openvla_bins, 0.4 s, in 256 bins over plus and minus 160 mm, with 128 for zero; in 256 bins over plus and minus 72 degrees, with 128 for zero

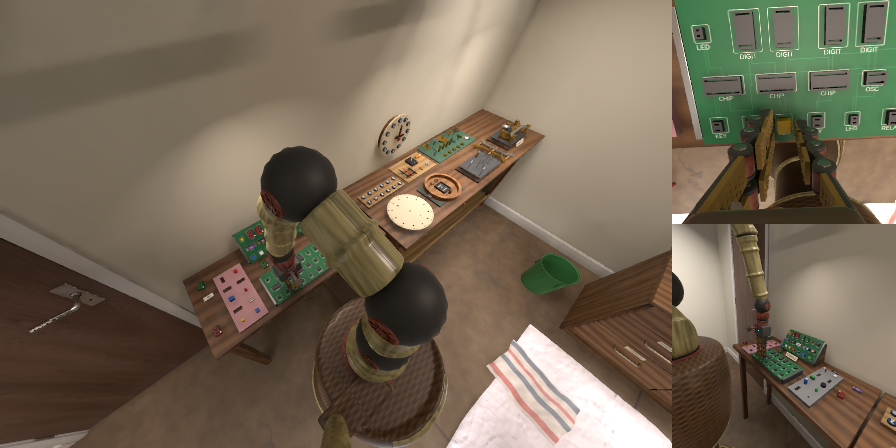R -175 243 926, 0 59 81, 79 -50 36, 22. Base. Camera 959, 0 -59 -81

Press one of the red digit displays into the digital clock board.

84 141 101 128 142 149 93 128 128 128
